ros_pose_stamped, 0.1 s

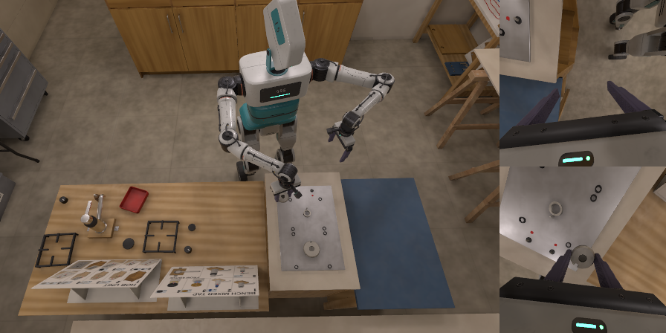R 582 -101 977, 0 1 -100, 14 -99 -1, 57. L 399 249 978, 0 0 -100, -100 -9 0, 120. Base. Camera 1048 -362 2258, -46 10 -88, 24 97 -2
right_pose: {position: {x: 0.5820, y: -0.1013, z: 0.9766}, orientation: {x: -0.997, y: -0.072, z: -0.001, w: 0.003}}
right_gripper: {position: 0.0565}
left_pose: {position: {x: 0.3990, y: 0.2492, z: 0.9775}, orientation: {x: 0.737, y: -0.676, z: -0.002, w: 0.001}}
left_gripper: {position: 0.1205}
base: {forward: 0.0000, left: 0.0000, turn_left: 0.000}

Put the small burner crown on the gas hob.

right_pose: {position: {x: 0.5817, y: -0.1013, z: 0.9767}, orientation: {x: -0.997, y: -0.071, z: -0.001, w: 0.003}}
right_gripper: {position: 0.0465}
left_pose: {position: {x: 0.3990, y: 0.2494, z: 0.9775}, orientation: {x: 0.737, y: -0.676, z: -0.002, w: 0.001}}
base: {forward: 0.0058, left: 0.0000, turn_left: 0.012}
